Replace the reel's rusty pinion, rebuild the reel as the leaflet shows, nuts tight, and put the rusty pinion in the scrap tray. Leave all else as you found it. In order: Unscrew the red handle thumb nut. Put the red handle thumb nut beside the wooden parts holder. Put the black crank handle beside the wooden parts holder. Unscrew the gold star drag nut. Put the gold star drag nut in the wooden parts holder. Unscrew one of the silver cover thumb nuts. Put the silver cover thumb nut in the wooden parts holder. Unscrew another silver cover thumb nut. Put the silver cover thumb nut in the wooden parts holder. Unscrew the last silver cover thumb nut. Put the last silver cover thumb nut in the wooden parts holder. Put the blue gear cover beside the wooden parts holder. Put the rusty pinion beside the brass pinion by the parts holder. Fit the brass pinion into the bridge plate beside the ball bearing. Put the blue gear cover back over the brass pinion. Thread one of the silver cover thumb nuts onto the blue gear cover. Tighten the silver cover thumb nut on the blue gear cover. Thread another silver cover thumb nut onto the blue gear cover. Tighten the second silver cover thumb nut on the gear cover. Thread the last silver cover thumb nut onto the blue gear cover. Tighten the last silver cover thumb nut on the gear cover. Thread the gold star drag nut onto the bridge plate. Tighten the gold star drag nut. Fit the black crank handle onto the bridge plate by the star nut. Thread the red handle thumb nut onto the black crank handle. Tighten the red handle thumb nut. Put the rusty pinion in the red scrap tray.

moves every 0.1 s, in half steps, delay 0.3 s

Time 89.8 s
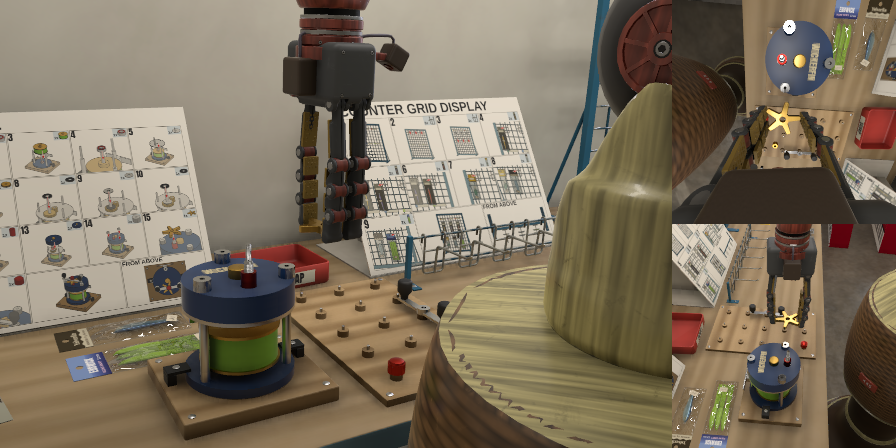C515 R504546426499600499450501587052e547397373

R532584518502610499500
R529582517502608499500
R522570514502602499500
R515558507502590499500
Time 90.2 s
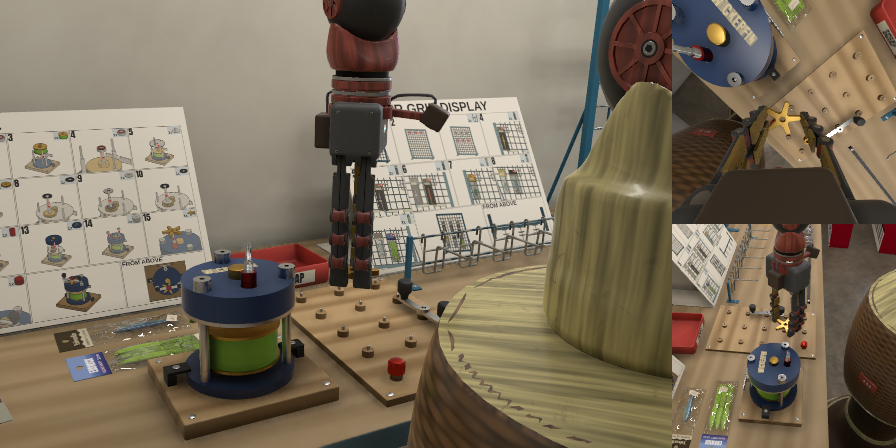C515 R512562431500600499526501597052e542403386

R509538501502556499500
R503520497
R501506497
R501500497500500500500
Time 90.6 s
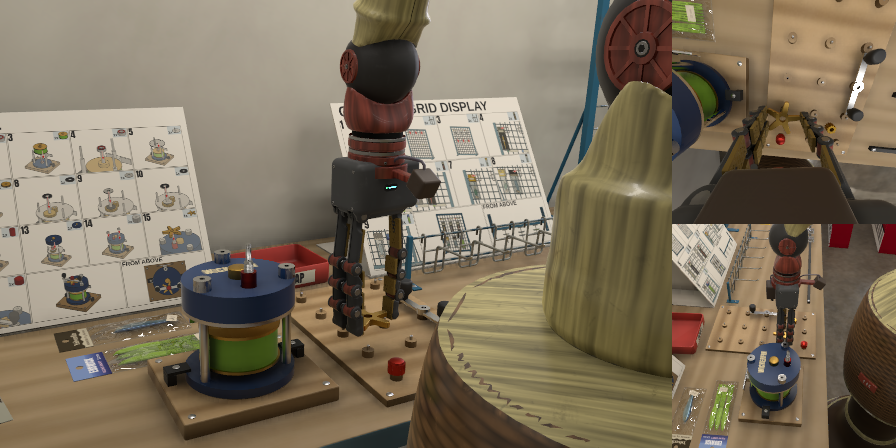C515 R517577435500600499583500555052e537412398

hold
hold
hold
hold
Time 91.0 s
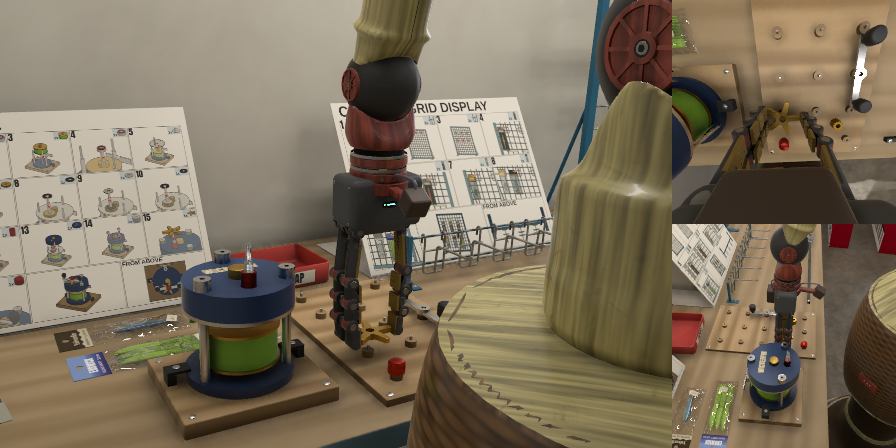C515 R517580434500600500588500547052e536414400

hold
R499496496
hold
hold
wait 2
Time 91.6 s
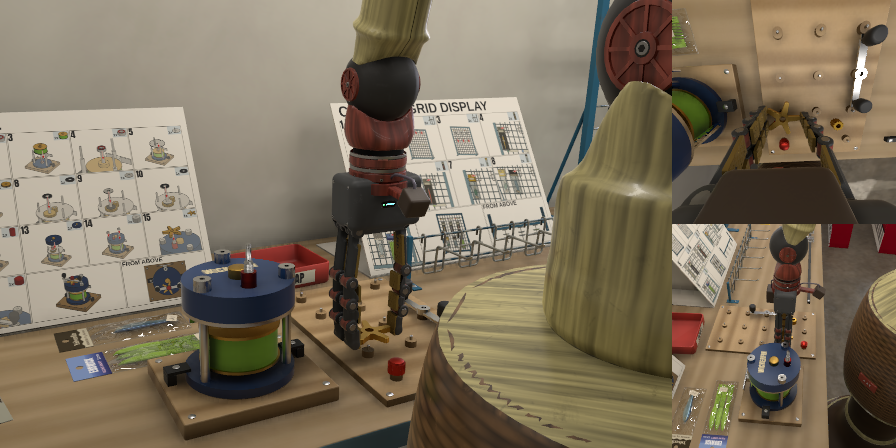C515 R517580434500600500588500547052e536414400

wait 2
R501510497
R503520497
R503522497
R502516499
R501508497
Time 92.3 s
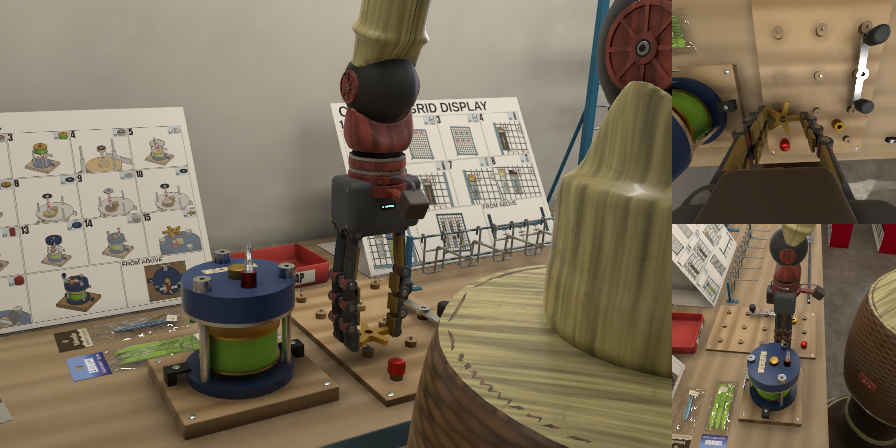C515 R517582434501600500588500547052e536414401

hold
hold
R501498497500500500516
hold
